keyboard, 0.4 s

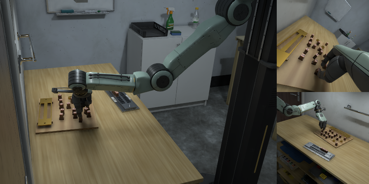R -242 710 1237, 0 100 6, -1 -6 100, 9, tips 19 36 148, 21 77 150, 8 52 90, -13 48 80. Base. Camera 774, 2 43 90, 100 -4 0

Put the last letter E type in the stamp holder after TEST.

> f4 e2 x1
